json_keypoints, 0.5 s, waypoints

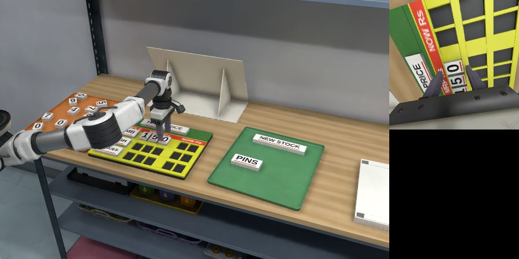R 800 -67 938, 1 0 -100, -86 -50 -1, 54. Base. Camera 103 -1171 1801, 51 67 -55, 79 -61 -1
{"arm": {"points": [799.4, -66.8, 1058.1, 832.4, -47.9, 938.4, 768.4, -85.2, 937.9]}, "base": [0.0, 0.0, 0.000]}

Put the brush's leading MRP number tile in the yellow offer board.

{"arm": {"points": [657.9, 54.1, 1076.4, 687.1, 78.2, 956.7, 630.4, 30.5, 956.2]}}
